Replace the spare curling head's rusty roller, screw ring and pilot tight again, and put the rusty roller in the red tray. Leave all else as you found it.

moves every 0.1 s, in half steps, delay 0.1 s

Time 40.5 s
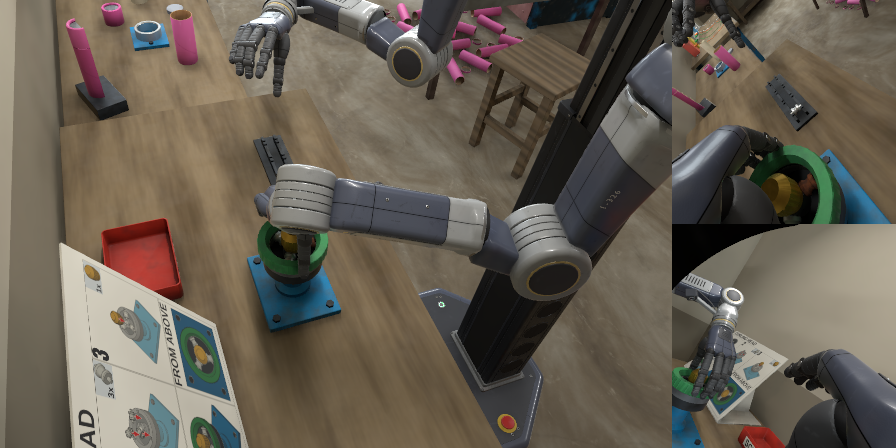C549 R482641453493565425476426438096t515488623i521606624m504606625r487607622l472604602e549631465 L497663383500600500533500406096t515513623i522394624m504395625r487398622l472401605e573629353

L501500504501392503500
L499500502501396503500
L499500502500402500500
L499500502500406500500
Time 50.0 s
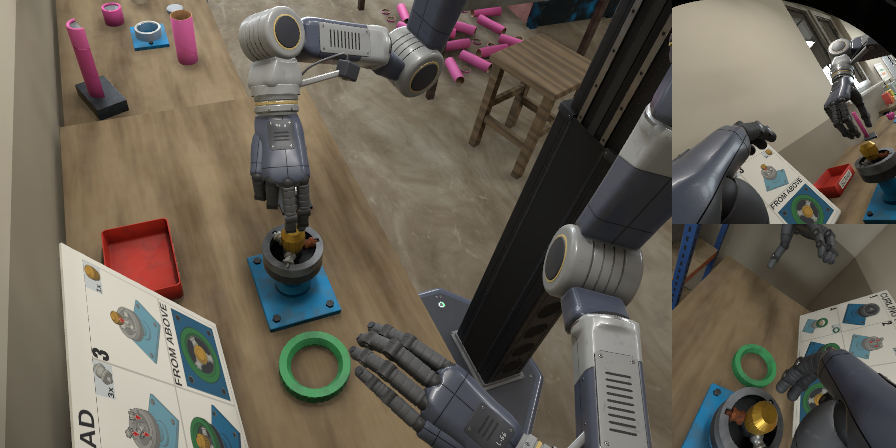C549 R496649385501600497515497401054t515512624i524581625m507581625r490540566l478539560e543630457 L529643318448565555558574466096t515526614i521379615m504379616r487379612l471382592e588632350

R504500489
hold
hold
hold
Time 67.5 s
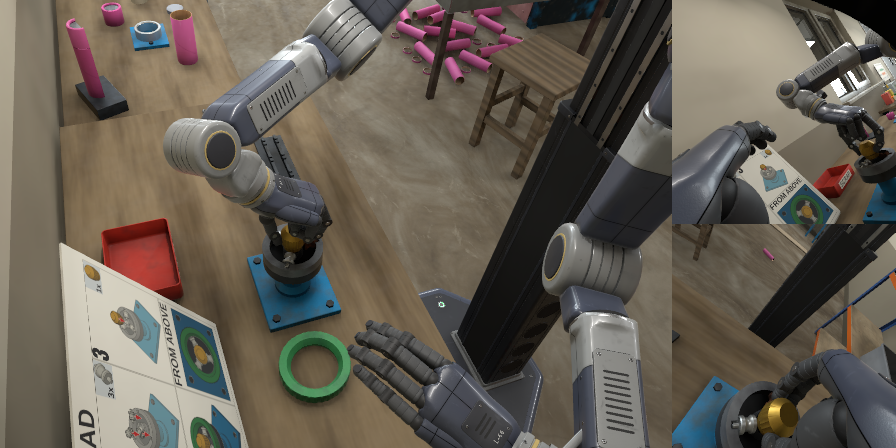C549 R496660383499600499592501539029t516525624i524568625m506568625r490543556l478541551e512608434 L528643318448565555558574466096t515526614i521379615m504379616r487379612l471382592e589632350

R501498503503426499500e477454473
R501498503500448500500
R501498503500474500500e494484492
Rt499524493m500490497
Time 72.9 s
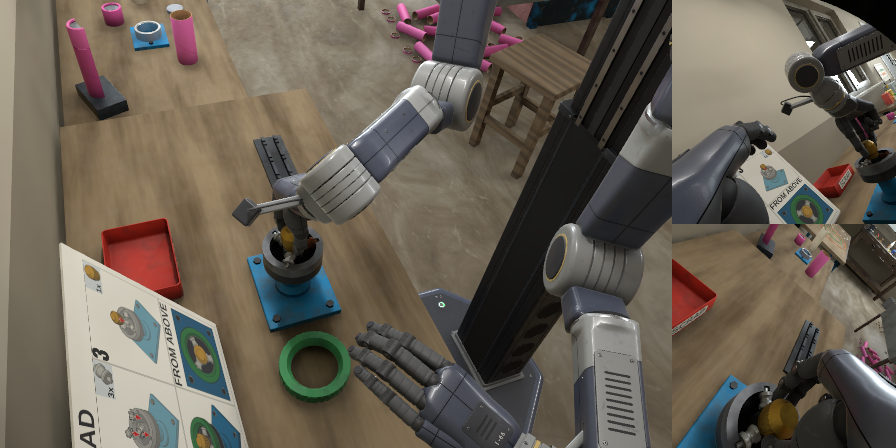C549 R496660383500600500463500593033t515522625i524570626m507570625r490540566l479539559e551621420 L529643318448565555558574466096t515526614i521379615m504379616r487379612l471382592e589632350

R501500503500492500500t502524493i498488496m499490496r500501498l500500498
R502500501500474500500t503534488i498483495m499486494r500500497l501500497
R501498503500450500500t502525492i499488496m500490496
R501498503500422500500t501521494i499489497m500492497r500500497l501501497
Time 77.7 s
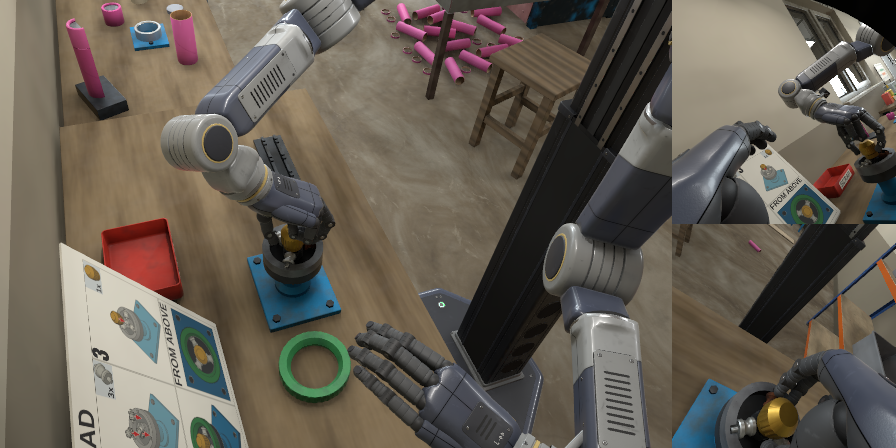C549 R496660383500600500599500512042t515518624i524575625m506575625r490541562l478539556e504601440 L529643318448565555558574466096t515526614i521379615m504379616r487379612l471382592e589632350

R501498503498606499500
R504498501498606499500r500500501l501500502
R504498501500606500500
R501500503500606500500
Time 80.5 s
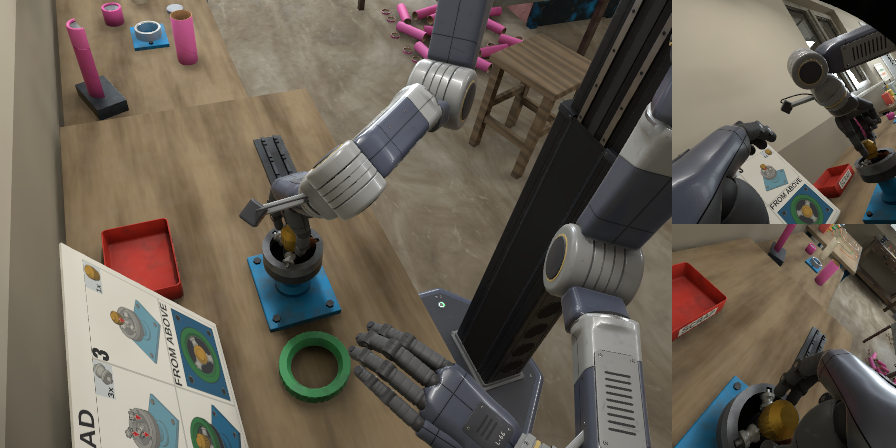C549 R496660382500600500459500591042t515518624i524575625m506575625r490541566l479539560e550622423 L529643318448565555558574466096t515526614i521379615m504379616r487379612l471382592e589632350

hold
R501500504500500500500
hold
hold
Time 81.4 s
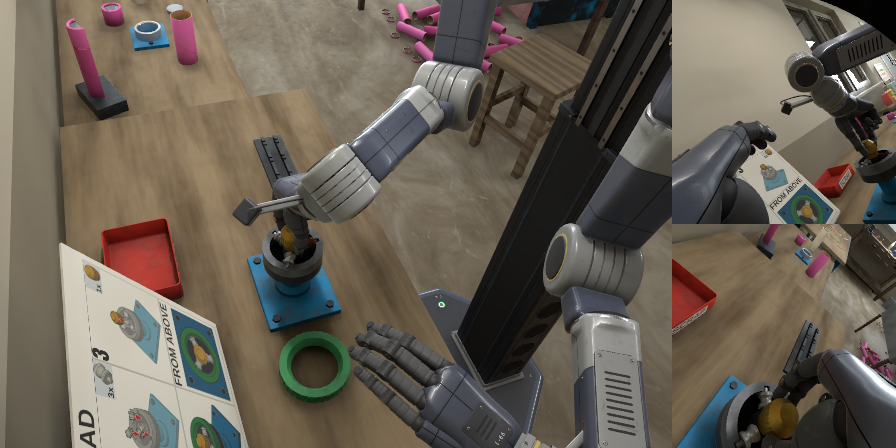C549 R496660382500600500463500593033t515524624i523571625m506571625r490541566l479539559e552621420 L529643318448565555558574466096t515526614i521379615m504379616r487379612l471382592e589632350

R501498504500494500500t501511498i499495499m500495499r500500499l500499500
R501500503500478500500t503528492i498490497m499488496r500500497l500500497
R502500501500456500500t502526492i499491497m500490497
R501498503500428500500t502525492m500491497r500500497l501501497
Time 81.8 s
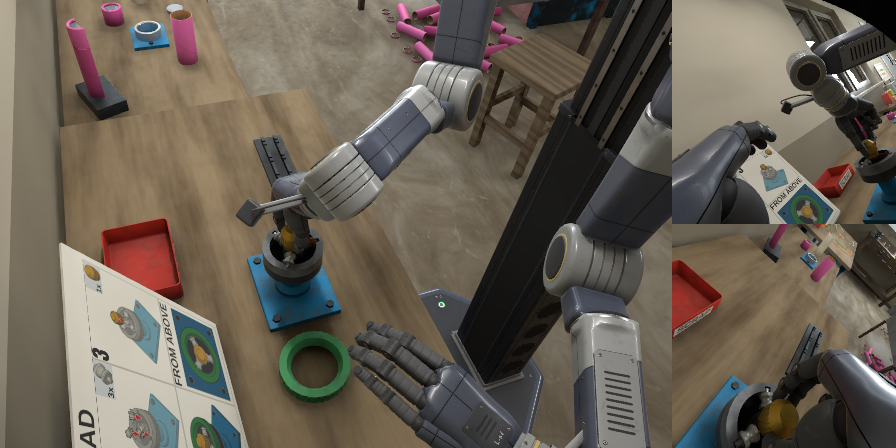C549 R496660383500600500456500590030t515524624i523569625m506569624r490540564l479539559e552622421 L529643318448565555558574466096t515526614i521379615m504379616r487379612l471382592e589632350

R501498504500406500500t502527491i499488497m500489497r500500497l501501498
R501498504500396500500t502529490m500488496l501501498
R499500504498394499500t502531488i498486496m500486495r500500497l500500498
R499500504498394499500t502533487i498485495l500500498
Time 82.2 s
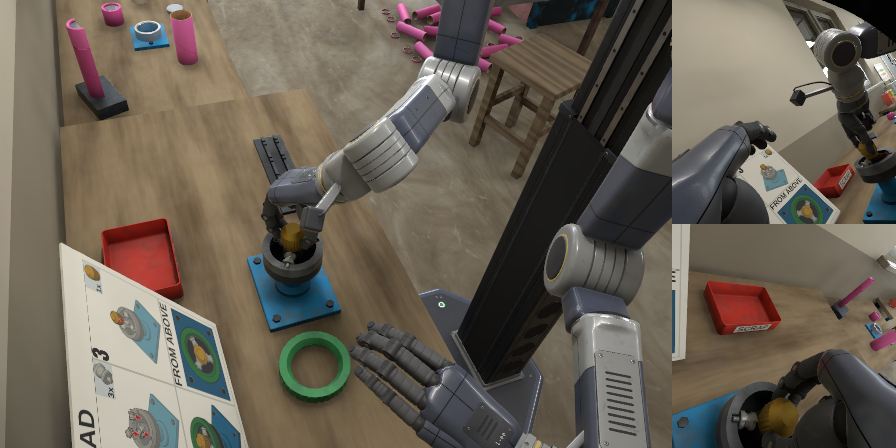C549 R496660383501600501411500545028t516526624i524569625m506569625r490540561l479540555e556629437 L529643318448565555558574466096t515526614i521379615m504379616r487379612l471382592e589632350

R499498504497394501500t502531488i498486496m500487495r500501497l500500498
R499498502499398502500t501529489i498487496l500501498
R499498502499402502500t501527490i498488497m500488496l500501498
R499498502498404499500t501526491m500489496r500501499
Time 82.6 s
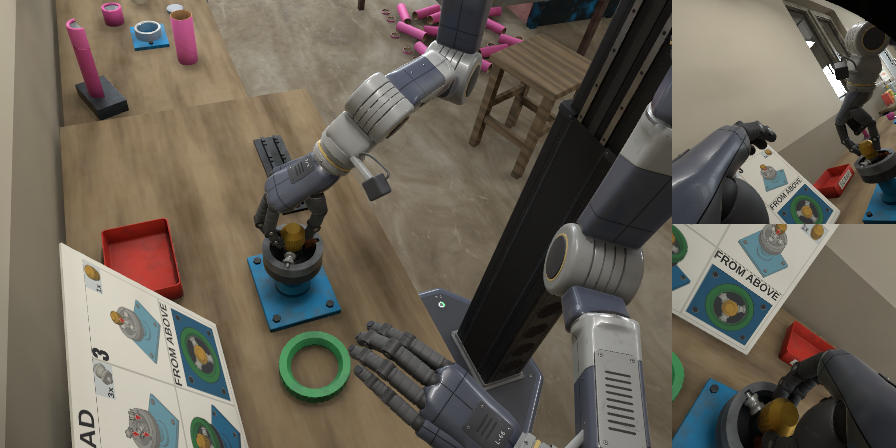C549 R496660383500600501405501469028t516526624i524569625m506569624r490541558l479541553e560632455 L529643318448565555558574466096t515526614i521379615m504379616r487379612l471382592e588632350

R499498502498406499500i499489497
R499498502498408499500t500525492r499501499
R499498502498406499500r499501499
R499498502498402499500t500524492m500490496
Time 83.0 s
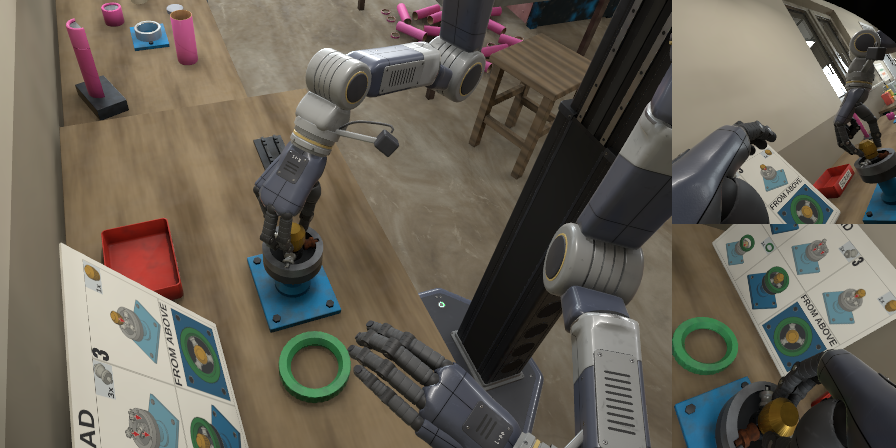C549 R496660383500600501448501414028t516526624i524569625m506569624r490541557l478541551e561633456 L529643318448565555558574466096t515526614i521379615m504379616r487379612l471382592e588632350

R500500500499398497500r500501499e443488439
R500498500499394497500
R500498500499392497500t500526491m500489497
R500498500499394497500
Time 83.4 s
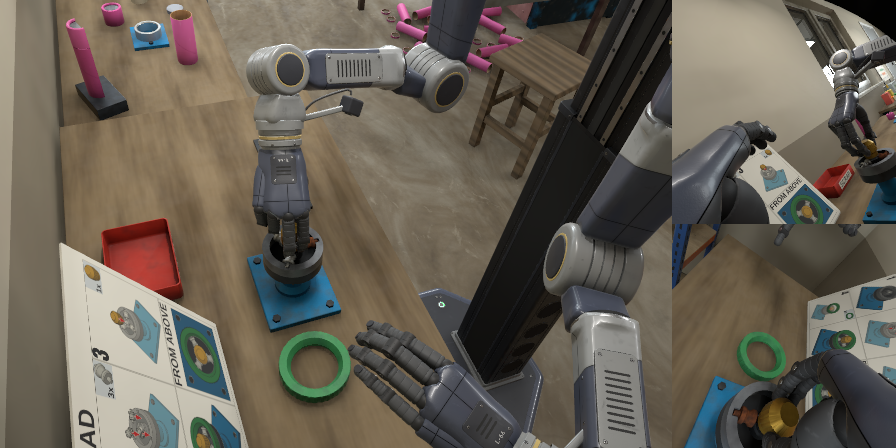C549 R496660383499600501521501402028t516526624i524569625m506569624r490542556l478541551e550630445 L529643318448565555558574466096t515526614i521379615m504379616r487379612l471382592e589632350

R500498500501394498500t500527490i498488496m500488496
R502498501500400500500
R502498501501420498500
R502498501501436498500
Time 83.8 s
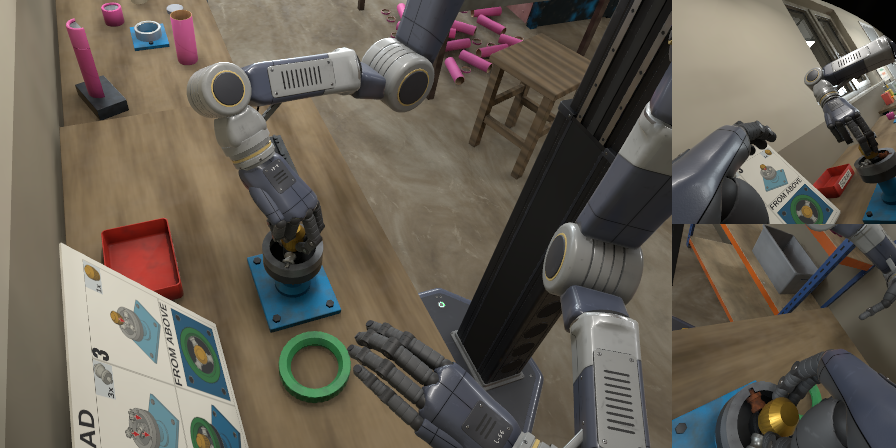C549 R496660383499600500584501445028t516526624i524569625m506569624r490543556l478541551e533623435 L528643318448566555558574466096t515526614i521379615m504379616r487379612l471382592e589632350

R503496499500442500500t501528490i498487497e452470492
R503496499500442500500t501529490m500487496e437466511
R503498499501438498500e429456512
R504498501501434498500e432448502
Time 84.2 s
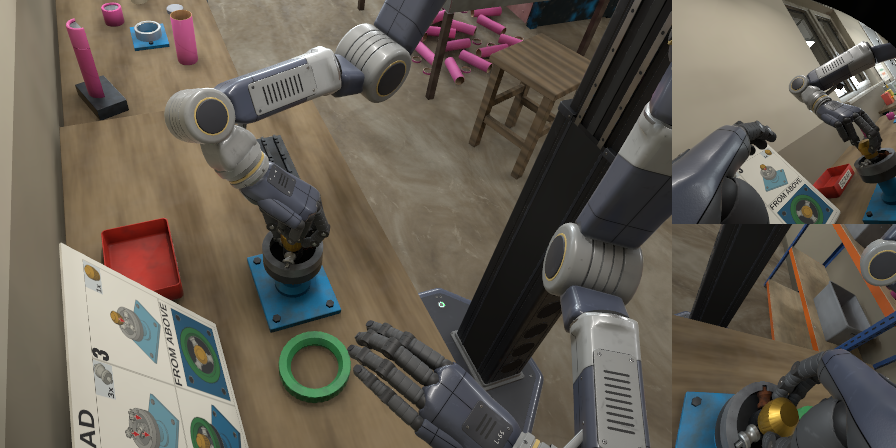C549 R496660383499600500599501488028t516526624i524569625m506569624r490543556l478541551e522616434 L529643318448565555558574466096t515526614i521379615m504379616r487379612l471382592e589632350

R504498501500426500500t500528491m499488496e440444490
R504498501500416500500e446438478
R503498503503412499500t500526491i498489497m500489496e457436471
R501498503503422499500e472446471
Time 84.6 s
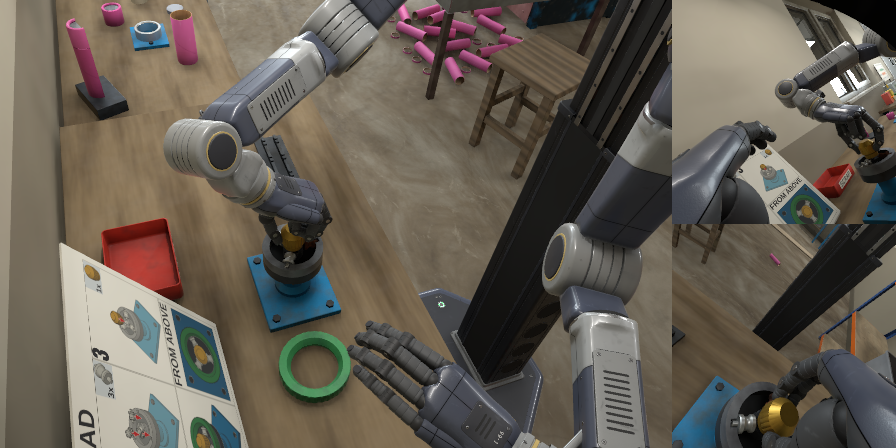C549 R496660383500600499590501543028t516525624i524569625m506569624r490543556l478541551e510605433 L528643318448565555558574466096t515526614i521379615m504379616r487379612l471382592e589632350

R501498503500442500500t499525491m500490496
R503498503500470500500
Rt500526491
Rt500527490m500489496
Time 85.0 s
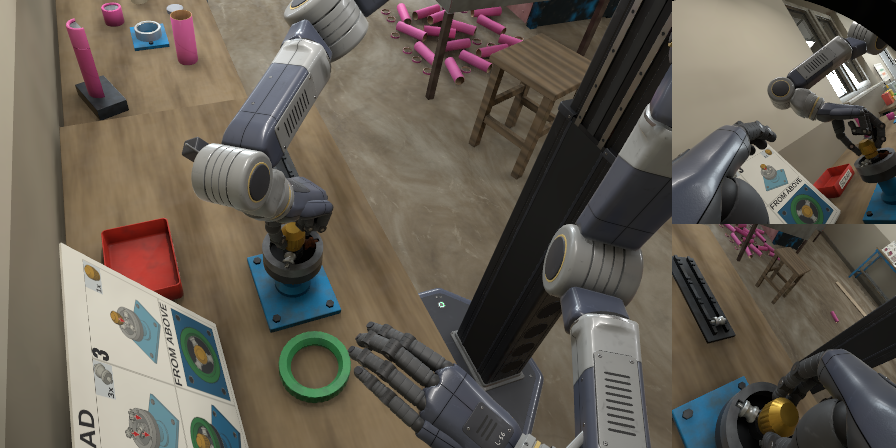C549 R496660383500600500564500577029t516525624i524569625m506569624r490543556l478541551e506598429 L529643318448565555558574466096t515526614i521379615m504379616r487379612l471382592e589632350

hold
Rt500519495i499492498m500492498e495492496
Rt500504499i500498499m500498499
Rt500499500i500501500m500501500
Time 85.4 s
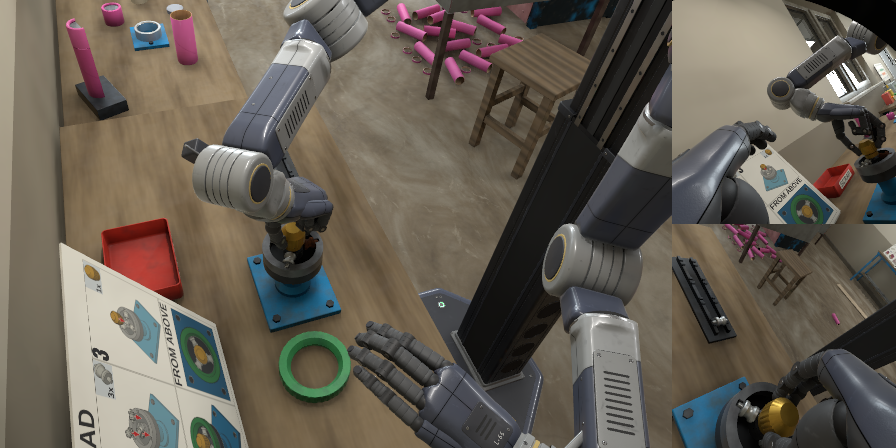C549 R496660383500600500563500578029t516525624i524569625m506569624r490543556l478541551e506598429 L529643318448565555558574466096t515526614i521379615m504379616r487379612l471382592e589632350

Rt500498500i500502500m500502500e494490498
R501498503500508500500t500497500i500504500m500504500
R499498502500528500500t499495500i500505500m500505500r500500501l500500501e489488509
R501498503500552500500t499495500r500500503
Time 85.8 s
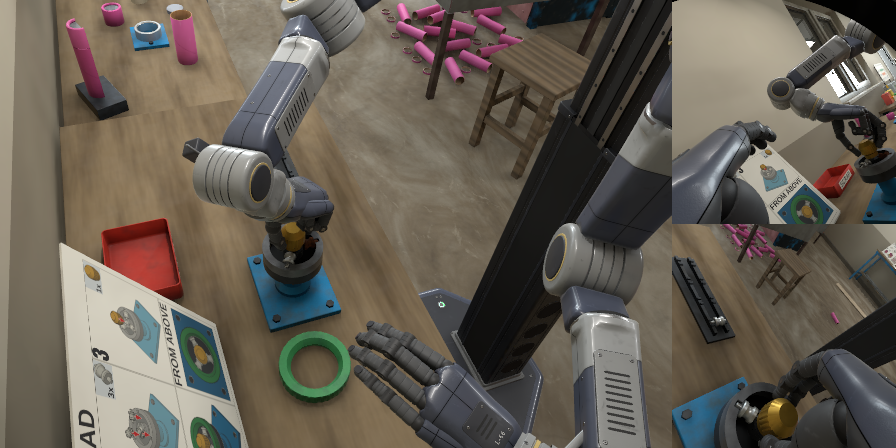C549 R496660383500600500565500576034t516522624i524571625m506571624r490543556l478541551e505596429 L529643318448565555558574466096t515526614i521379615m504379616r487379612l471382592e589632350

R501498504500578500500t499497500r500499504l501498505e490512541
R501500504500596500500m500501500r500498507l500499503
R501498504500604500500m500500501l501497504
R501498503500606500500r500501503l501498503
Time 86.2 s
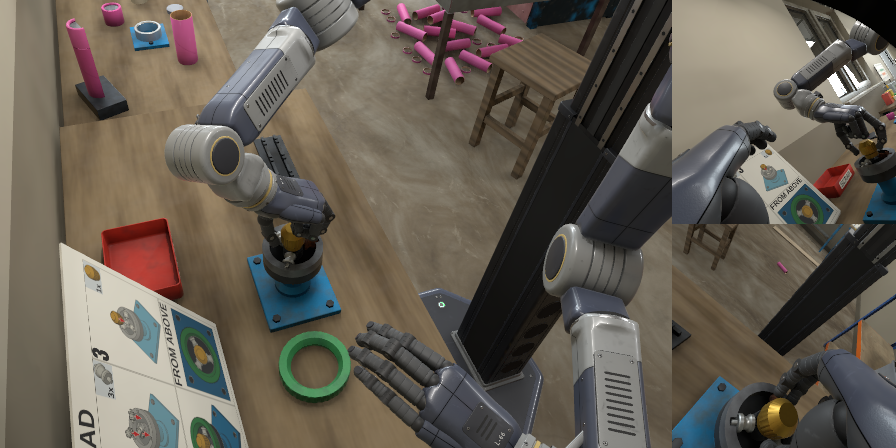C549 R496660383500600501595500532042t515518624i524575625m506575624r490541560l478540555e503599438 L529643318448565555558574466096t515526614i521379615m504379616r487379612l471382592e589632350

R501498503499606502500r500500502
R501500503499606502500r500500502e545560587
R503500503498606499500l500501501
R503498503498606499500e584568558
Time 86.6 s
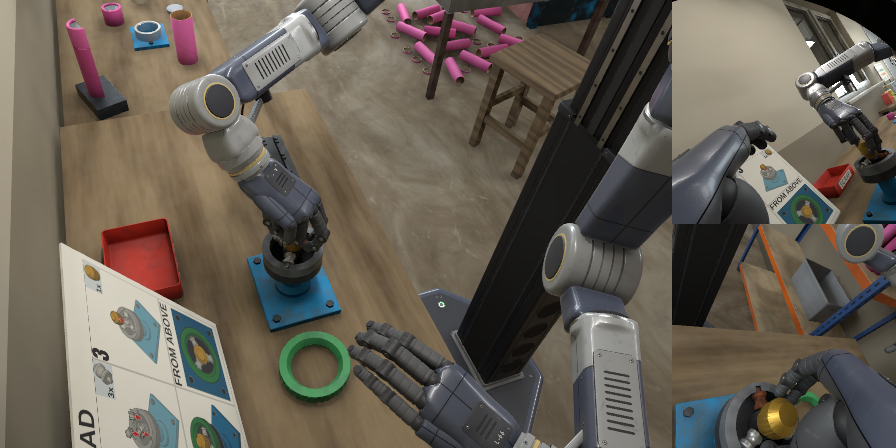C549 R496660383499600501589501454042t515518624i524575625m506575625r490541565l479538558e510612456 L529643318448565555558574466096t515526614i521379615m504379616r487379612l471382592e589632350

R502498501500606500500l500501501
R502500501500606500500l500500501
R502498501500606500500l500500501
R502498501500604500500
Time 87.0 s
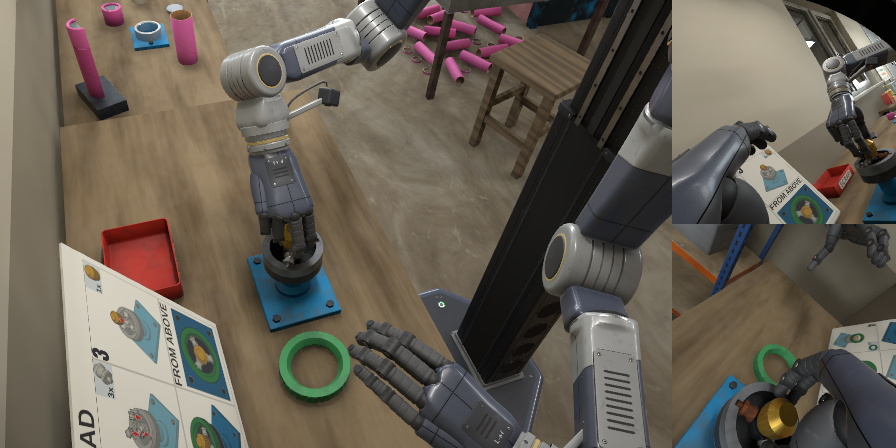C549 R496660383500600500529500404042t515518624i524575625m506575625r490541566l479539559e530625466 L529643318448565555558574466096t515526614i521379615m504379616r487379612l471382592e589632350

R504500501502604501500
R504502501502604501500
R504500499502602501500
R502500501502602501500e527502482
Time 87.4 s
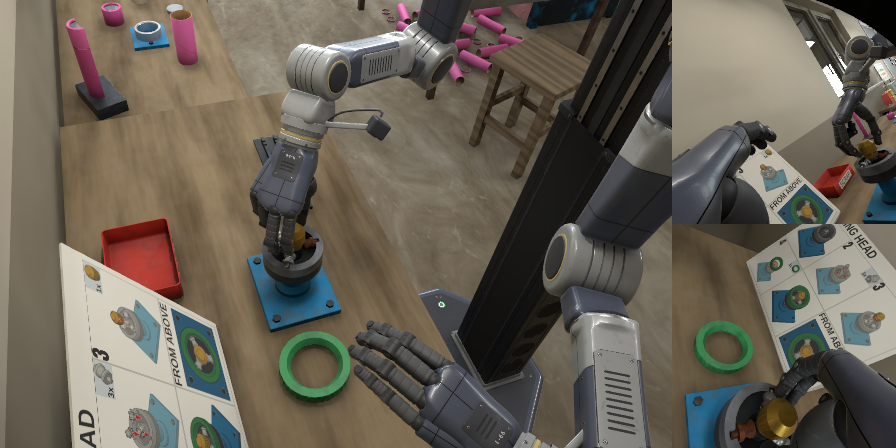C549 R496659383501600500452500412042t515518624i524575625m506575625r490541566l479539559e552632464 L529643318448565555558574466096t515526614i521379615m504379616r487379612l471382592e589632350

R502502501502600501500
R504504499502600501500e462496470
R502502501502602501500
R503500499502604501500
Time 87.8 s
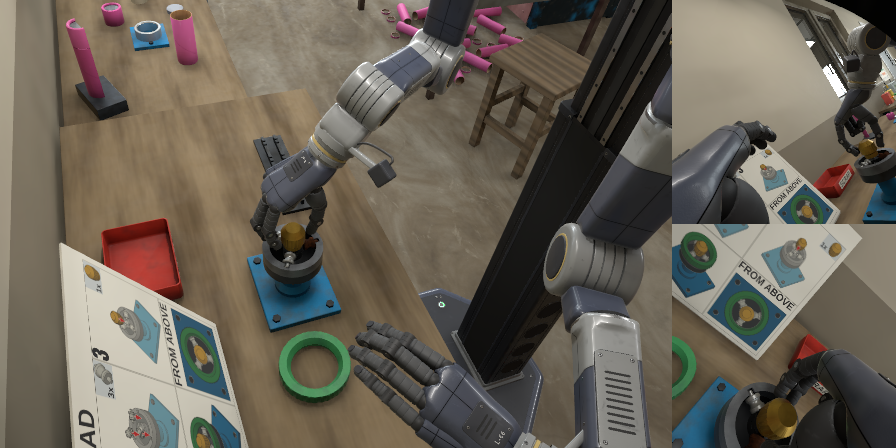C549 R496660383501600499405501470042t515518624i524575625m506575625r490541566l479539559e552632460 L529643318448565555558574466096t515526614i521379615m504379616r487379612l471382592e588632350

R502498501504606501500
R502498501504602501500
R504498499503574499500
R504498499501544498500
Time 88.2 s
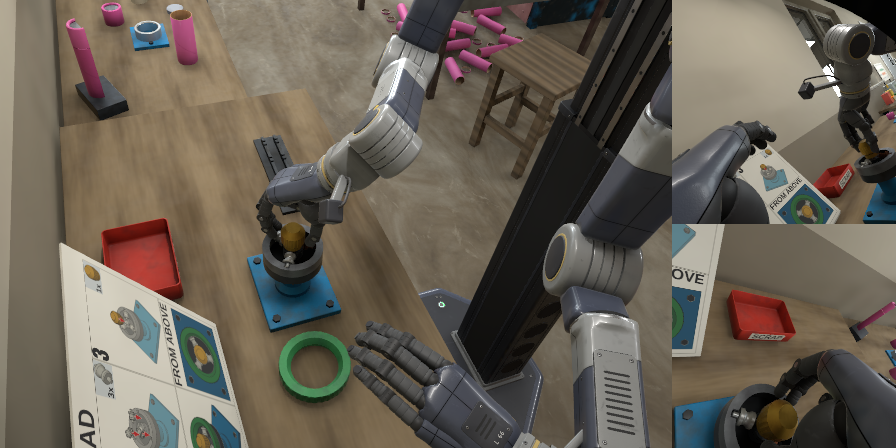C549 R495660383499600499411500546042t515518624i524575625m506575625r490541566l479539559e539628445 L528643318448565555558574466096t515526614i521379615m504379616r487379612l471382592e589632350

R503498503501532498500
R501496503501528498500e502492469
R500496500500528500500e530498460
R502500501502528501500e549500453
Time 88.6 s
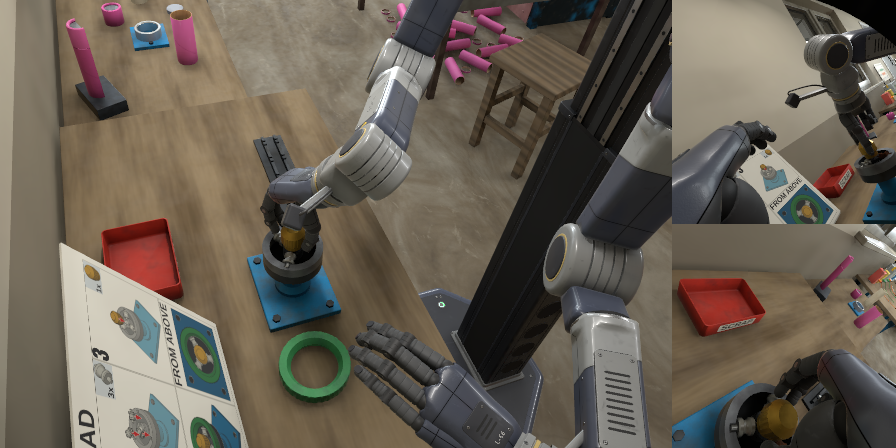C549 R496659383500600499428500569042t515518624i524575625m506575625r490541566l479539559e537625437 L529643318448565555558574466096t515526614i521379615m504379616r487379612l471382592e589632350

R503502503502528501500e548496453
R501500503500534500500e544488450
R499498504500542500500e544478439
R501500503500540500500e537474441
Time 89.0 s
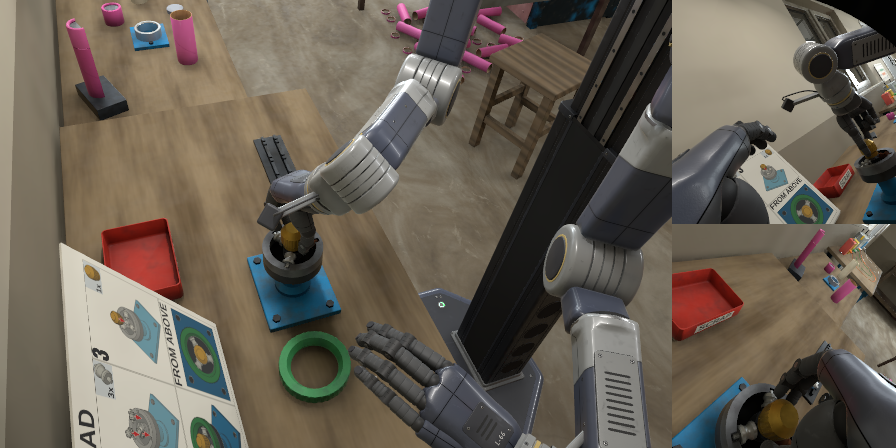C549 R496659383500600500446500584042t515518624i524575625m506575625r490541566l479539559e547624427 L529643318448565555558574466096t515526614i521379615m504379616r487379612l471382592e589632350

R503500503500524500500
R503500503
R501500504500502500500
hold
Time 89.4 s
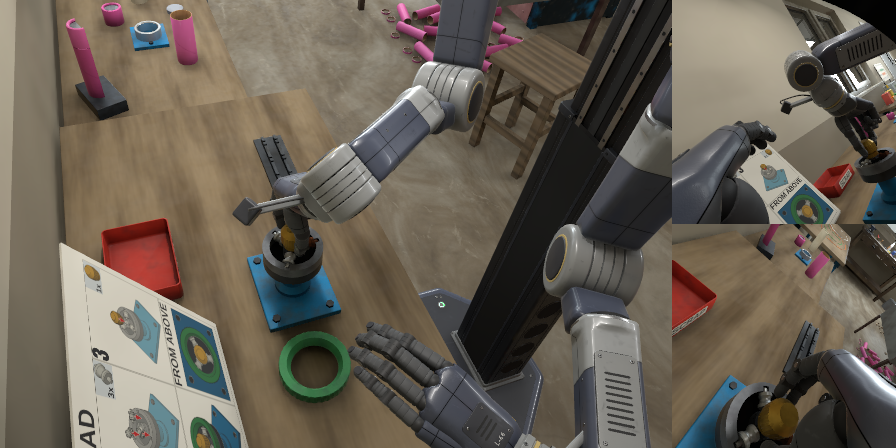C549 R496659382500600500463500593042t515518624i524575625m506575625r490541566l479539559e552621419 L529643318448565555558574466096t515526614i521379615m504379616r487379612l471382592e589632350

Rt500505500i500496500m500495500
R501498503t500510500i500490500
Rm500495500
Rt500503500i500496500m500495500
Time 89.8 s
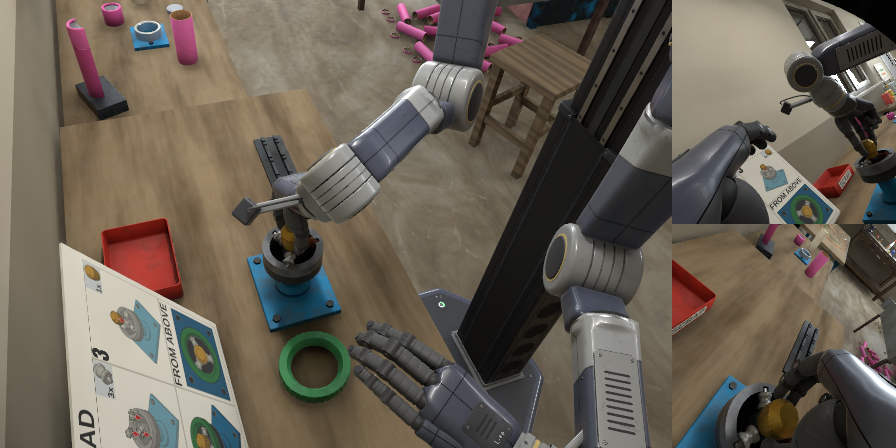C549 R496660383500600500463500593035t515522624i524571625m506572625r490541566l479539559e552621419 L529643318448565555558574466096t515526614i521379615m504379616r487379612l471382592e589632350

Rt500500499i499500500m500499500
R501500503500498500500t501516496i498492498m500493497r500500499l500500499
R501500503500492500500t503529491i498486496m500487495r500500497l501500497
R501498503500476500500t503527492m500488495
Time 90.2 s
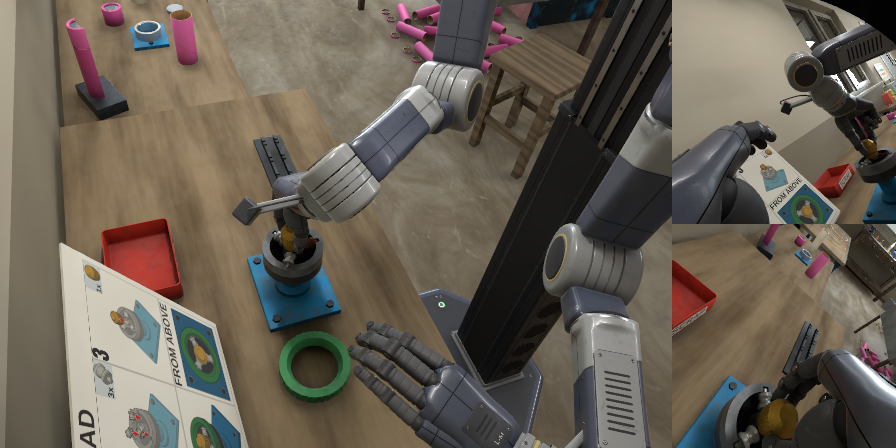C549 R496660383500600500462500592030t515524624i524568625m506569625r490541565l478539559e552621419 L529643318448565555558574466096t515526614i521379615m504379616r487379612l471382592e589632350

R501498503500454500500t502527491m500488495r500500497l501501497
R501498504498424499500t502525492m500488496r500500497l501501497
R501498504498404499500t502524493
R501498503499396502500r500500497l500500498
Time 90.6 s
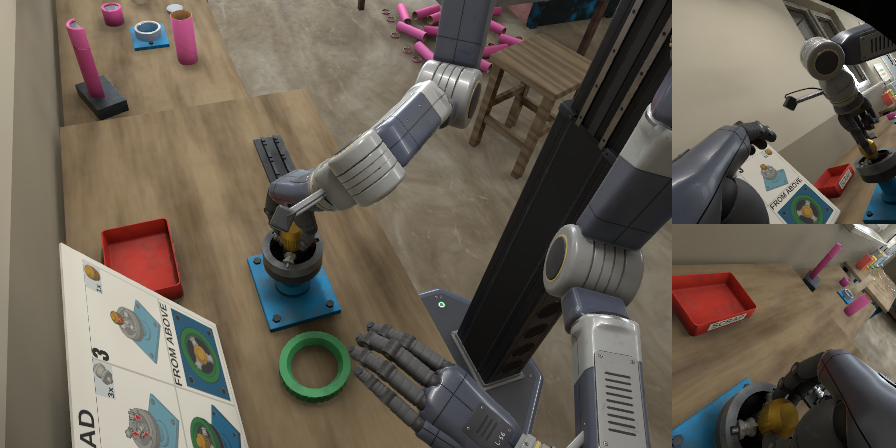C549 R496660383501600500426501568029t515525624i524568625m506569625r490541561l479540555e554626428 L529643318448565555558574466096t515526614i521379615m504379616r487379612l471382592e589632350

R501498503499394502500t502526492r500500497l500500498
R501498503500394500500t502528491i498486496l500500498
R501498503500394500500
R501498503498398499500t502526492i498487497r500501498l500501499
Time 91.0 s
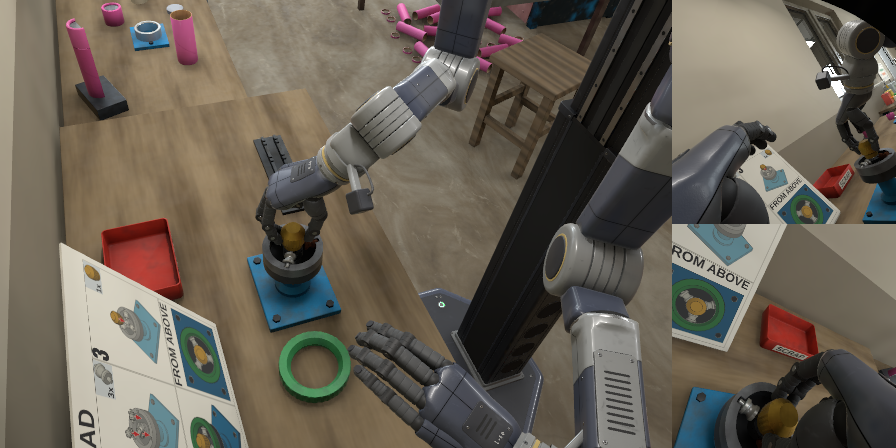C549 R496659383501600501400501495028t516525624i524568625m506569625r490540558l479540552e558632448 L529643318448565555558574466096t515526614i521379615m504379616r487379612l471382592e589632350

R501498503498402499500t501524492m499489496
R499498502497406501500
R499498502497408501500t501522493i498488496r499501499l500501499
R499496502498406499500m500490497
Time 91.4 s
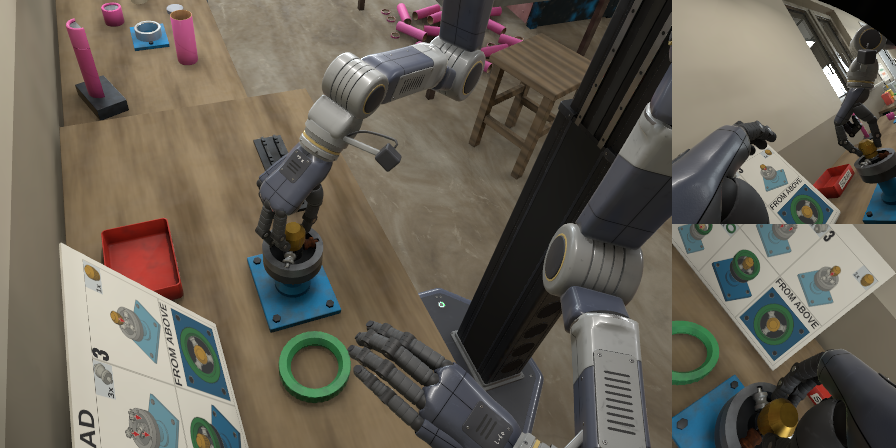C549 R496659383500600501429501430028t516525624i524568626m506569625r490541557l479541552e562633457 L529643318448565555558574466096t515526614i521379615m504379616r487379612l471382592e588632350

R499496502498404499500t501521494i498489497r499501499
R499496502498402499500i498488497r500501499
R499496502499398497500t501522493m500490496e441486436
R499496502499394497500
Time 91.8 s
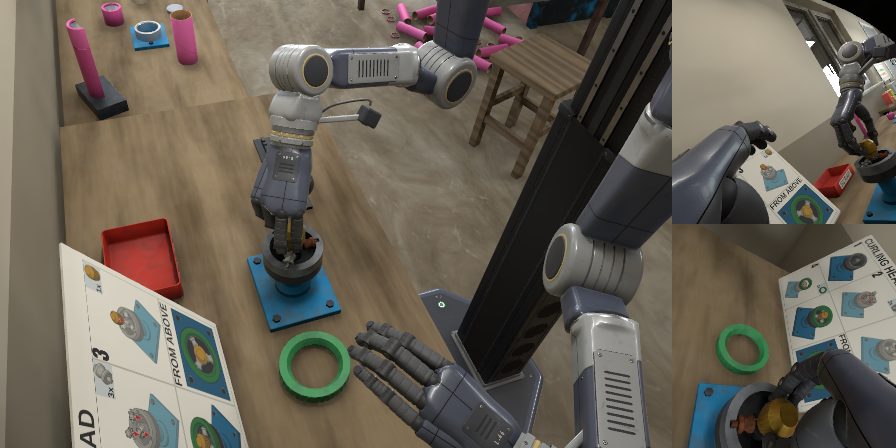C549 R496659383499600501494501400029t516525624i524568625m506569625r490542556l478542551e556632451 L529643318448565555558574466096t515526614i521379615m504379616r487379612l471382592e589632350

R500496500499394497500
R500496500501394498500
R500496500500392500500t500524493
R501494503501402498500
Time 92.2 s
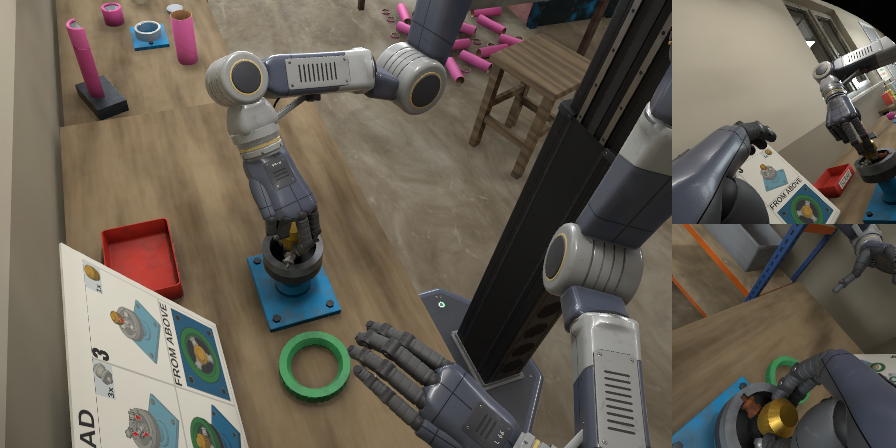C549 R496659383499600500567501426029t516525624i524568625m506569625r490543556l478542551e541627439 L529643318448565555558574466096t515526614i521379615m504379616r487379612l471382592e589632350

R501494503501422498500
R500494500501436498500e448468485
R502494501498440499500e437468506
R502494501498436499500e427460516
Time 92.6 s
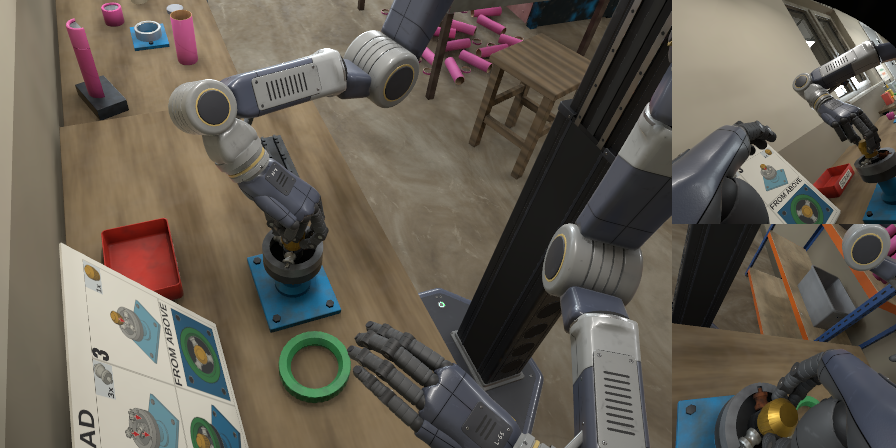C549 R496659383500600500597500474029t515525624i524568625m506569625r490543556l478542551e528619433 L529643318448565555558574466096t515526614i521379615m504379616r487379612l471382592e589632350

R502494501500432500500e425448509
R502494501500430500500e433442499
R502494501500422500500t500523493e439436486
R501496503500412500500e450434473
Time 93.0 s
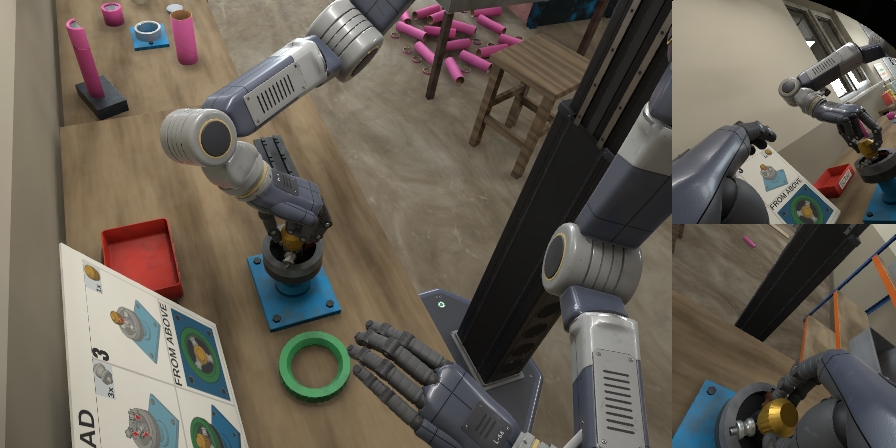C549 R496659383500600500597501526029t515525624i524568625m506569625r490543556l478542551e513610435 L528643318448565555558574466096t515526614i521379615m504379616r487379612l471382592e589632350

R501496503501416498500e466440470
R501496503501430498500e479454474
R501494503500454500500
R503492503500480500500e492484493
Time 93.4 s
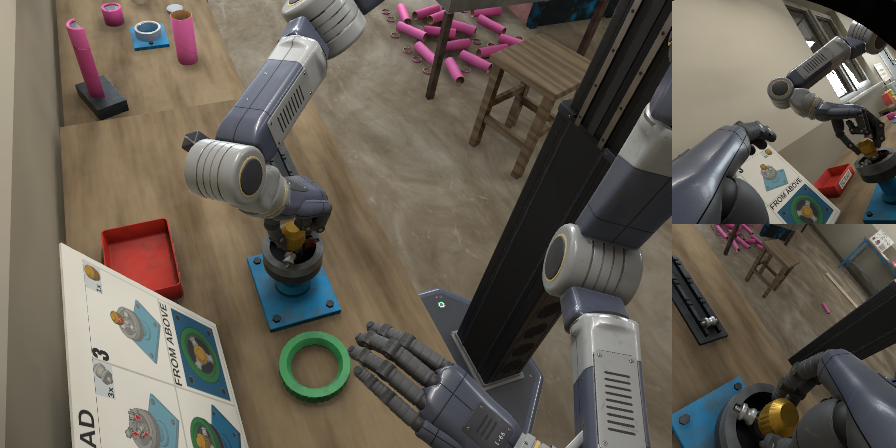C549 R496659383500600500567500574029t514525624i524568625m506569625r490543556l478542551e505598430 L529643318448565555558574466096t515526614i521379615m504379616r487379612l471382592e589632350

R503490503
R501490504
R501492503
hold
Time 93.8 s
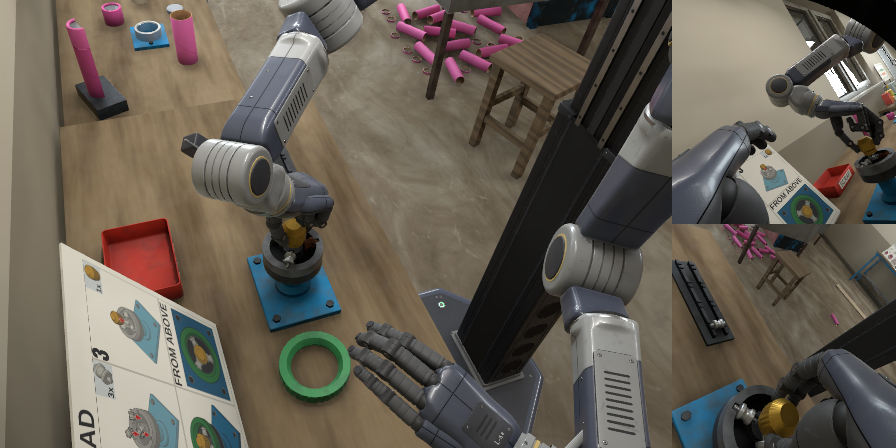C549 R496657383500600500563500577028t513525624i524568625m506569625r490543556l478542551e504596430 L529643318448565555558574466096t515526614i521379615m504379616r487379612l471382592e589632350

Rt503522494
hold
hold
R501494504500510500500e495494503
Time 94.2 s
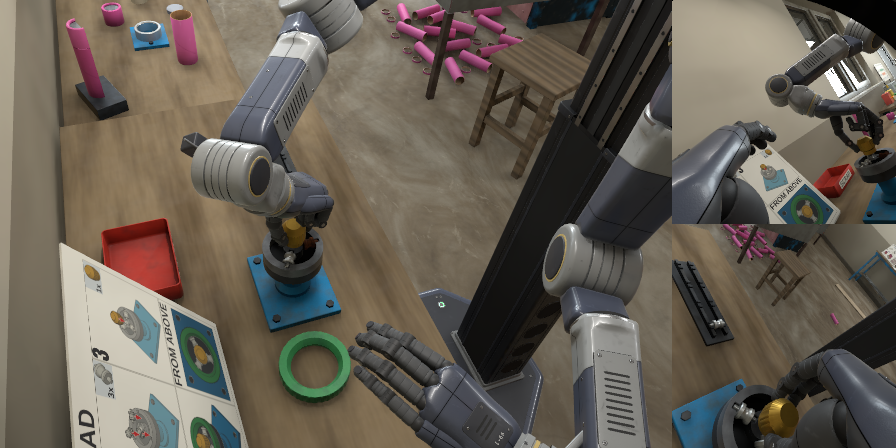C549 R496657383500600500564500577029t514525624i524568625m506569625r490543556l478542551e504596430 L529643318448565555558574466096t515526614i521379615m504379616r487379612l471382592e589632350

R501486503500524500500e486486510
R499480508500544500500e477482526
R494474517500560500500e476492547
R485478539498572499500e475502580
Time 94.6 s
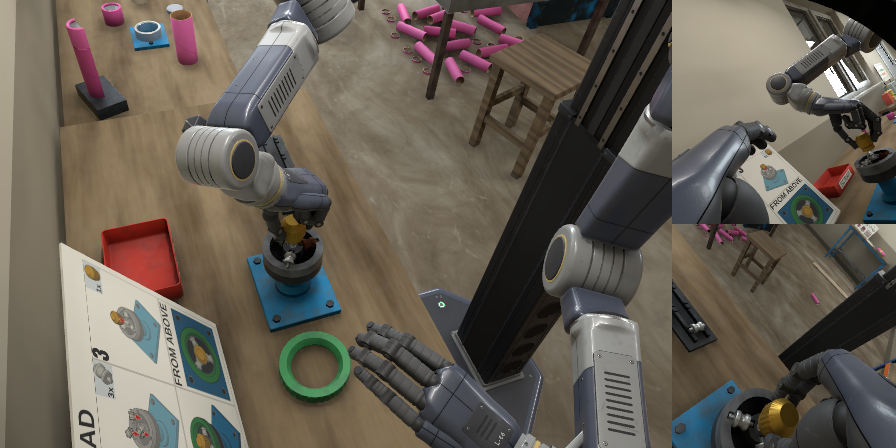C549 R495655383500600501580500560029t514525624i524568625m506569625r490543556l478542551e501594433 L529643318448565555558574466096t515526614i521379615m504379616r487379612l471382592e589632350

R475492570498578499500e481516612
R466504590500582500500e498530626
R464512594500582500500t503521494m500490497e519540625
R465528585500582500500e536546611
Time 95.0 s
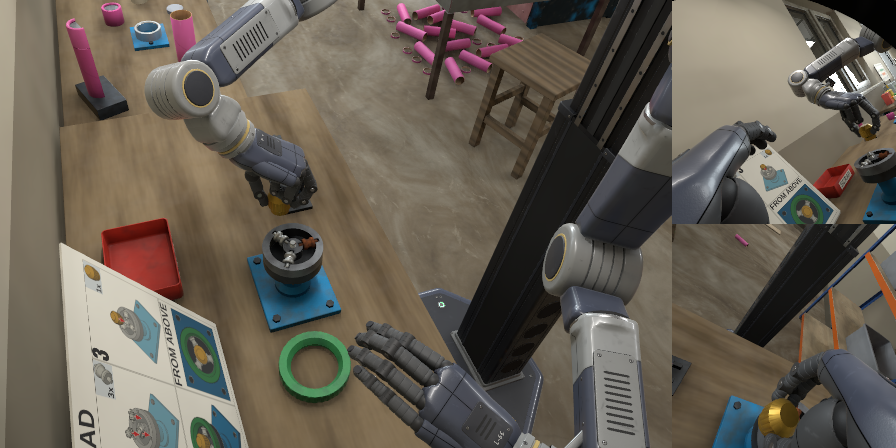C549 R489654398500600500600500505029t514525624i524568625m506569625r490543556l478542551e498597455 L528643318448565555558574466096t515526614i521379615m504379616r487379612l471382592e589632350

R468546576500582500500e551548593
R476566557500570500500e554546565
R486582535500552500500e551542532
R496588518500536500500e540538505
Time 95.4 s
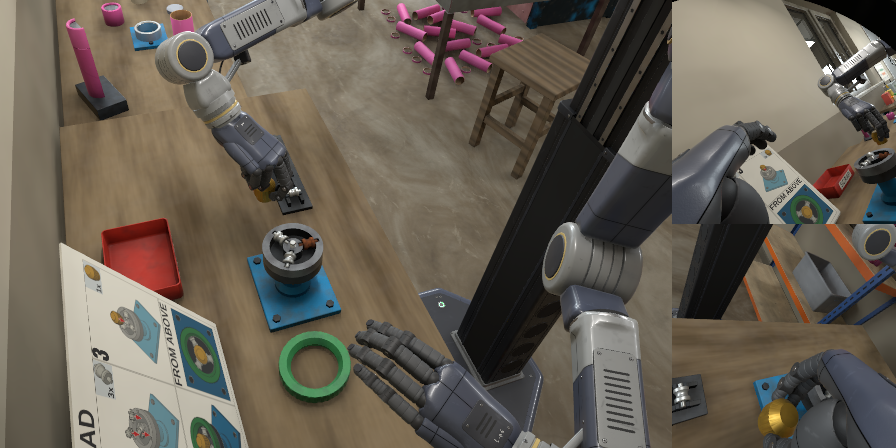C549 R483666413500600500587500451029t514525624i524568625m506569625r490543556l478542551e508607476 L529643318448565555558574466096t515526614i521379615m504379616r487379612l471382592e589632350

R500582506500524500500
R501568503500516500500
R502548501499510502500
R502534501
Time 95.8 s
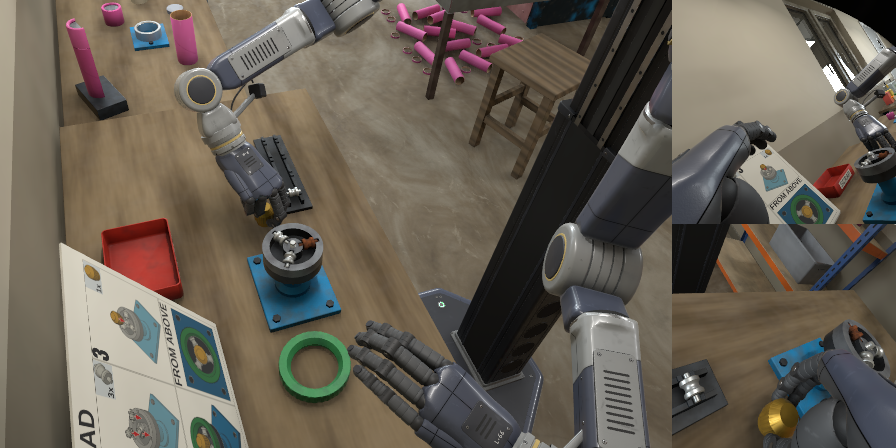C549 R482683414501600500577499436029t514525624i524568625m506569625r490543556l478542551e515614475 L528643318448566555558574466096t515526614i521379615m504379616r487379612l471382592e589632350

R502524501
R502516501
R502504501500500500500
hold
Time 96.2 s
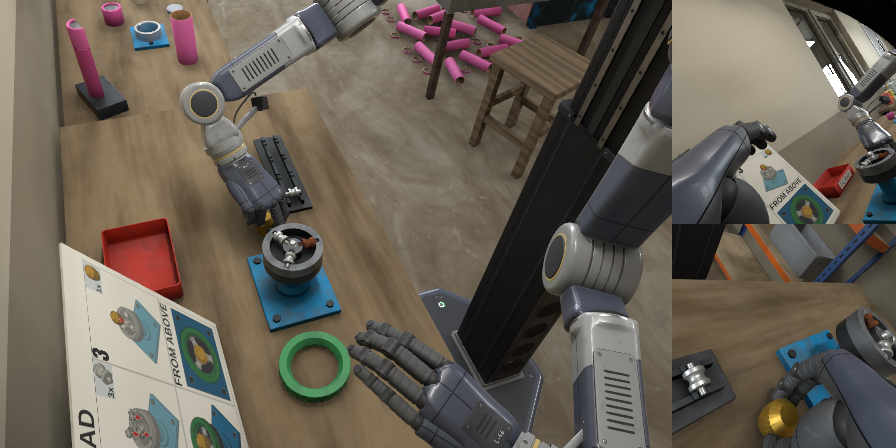C549 R482688414500600500576500436029t514525624i524568625m506569625r490543556l478542551e516615473 L529643318448565555558574466096t515526614i521379615m504379616r487379612l471382592e589632350

hold
R502500501t502515496i499491498m500493498
Rt501504499i500497499m500498499
Rt500499500i500501500m500501500
Rt500498500i500503500m500502500
Rt500497500i499504500m500504500
Rt500496500i500505500m500505500r500500501
Rt500489500i500511500m500511500r500497503l500499501
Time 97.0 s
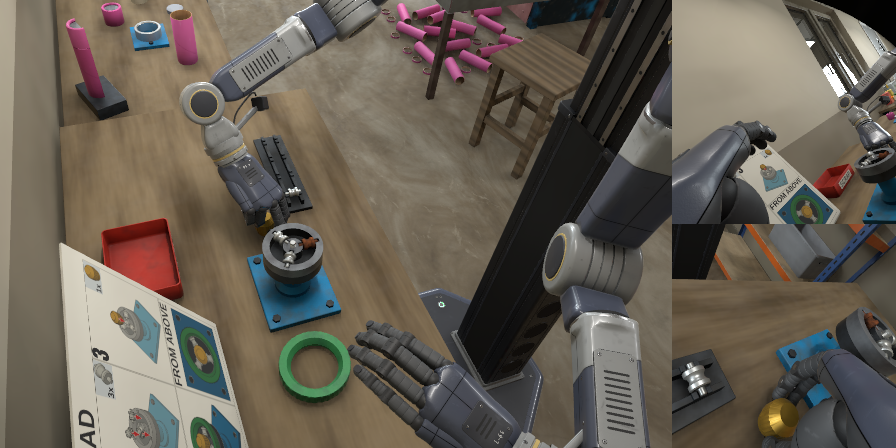C549 R482688414500600500576500435035t514522624i524572625m506572625r490543556l478542551e516615473 L529643318448565555558574466096t515526614i521379615m504379616r487379612l471382592e589632350

Ri500509500m500508500r500498506l500498505
Rt501493500r500499504l500499504
Rr500500503l501499506
Rr500500502
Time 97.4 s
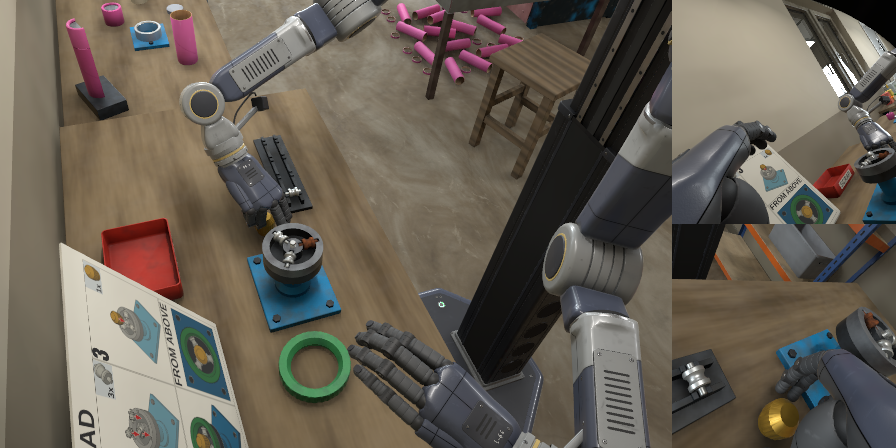C549 R482688414500600500576500435054t515512624i524581625m506581625r490541561l478540555e516615473 L529643318448565555558574466096t515526614i521379615m504379616r487379612l471382592e589632350

Rl501499504
Rr500500502l500500502
Rr500500502
Rr500500502l500500501
Rr500500502
R502494501r500500502
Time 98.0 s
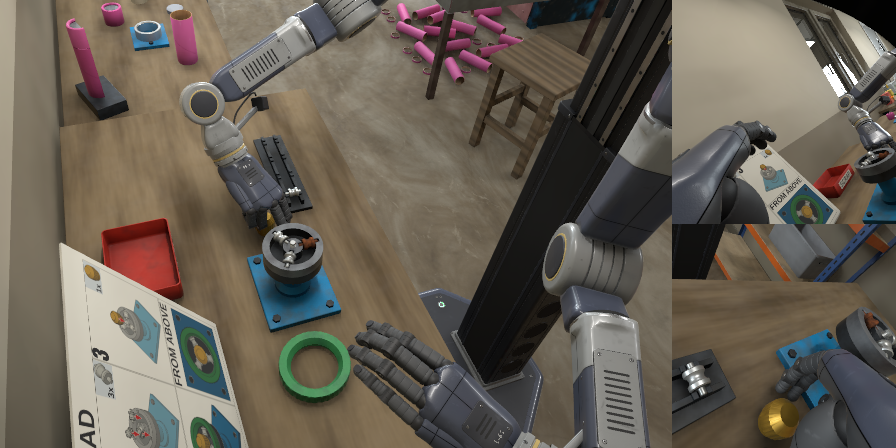C549 R482688414500600500576500436055t515512624i524581625m506581625r490540564l478539559e516615473 L529643318448565555558574466096t515526614i521379615m504379616r487379612l471382592e589632350

R502476501
R501452503
R501428503
R502412501e492486525
